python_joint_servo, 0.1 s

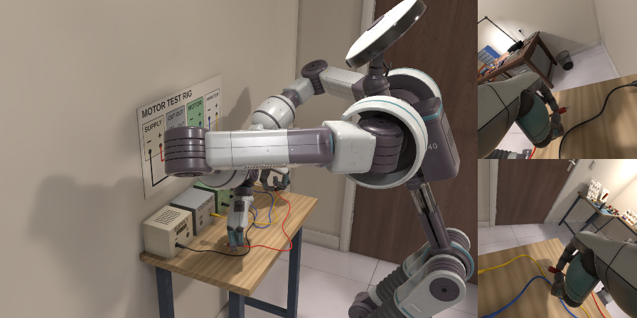R joints 115 40 -117 113 -78 95 36, 507 -205 58, -1 0 -100, -82 -57 0, 0, tips 24 45 133, 27 70 135, 9 55 79. L joints 119 38 -125 125 -92 96 21, 471 214 57, 0 0 -100, 41 -91 0, 0, tips 24 -45 133, 27 -71 135, 9 -55 79. Torso joints 463. Base. Camera -127 1365 931, 42 -82 -40, -89 -45 0
right.servo_j([2.012, 0.701, -2.046, 1.965, -1.358, 1.657, 0.621])
right.gripper.move(0.000)
right.move_thumb(0.024, 0.045, 0.133)
right.move_index(0.027, 0.070, 0.135)
right.move_middle(0.009, 0.055, 0.079)
left.servo_j([2.085, 0.666, -2.178, 2.173, -1.612, 1.679, 0.362])
left.gripper.move(0.000)
left.move_thumb(0.024, -0.045, 0.133)
left.move_index(0.027, -0.071, 0.135)
left.move_middle(0.009, -0.055, 0.079)
torso.move(0.463)
base.move(0.000, 0.000, 0.000)

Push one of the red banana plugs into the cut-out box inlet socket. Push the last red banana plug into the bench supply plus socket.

right.servo_j([2.013, 0.703, -2.046, 1.969, -1.361, 1.654, 0.624])
right.move_thumb(0.025, 0.052, 0.129)
right.move_index(0.029, 0.064, 0.131)
right.move_middle(0.009, 0.055, 0.080)
left.servo_j([2.114, 0.625, -2.214, 2.187, -1.741, 1.685, 0.164])
left.move_thumb(0.025, -0.052, 0.130)
left.move_index(0.029, -0.064, 0.132)
left.move_middle(0.009, -0.055, 0.080)
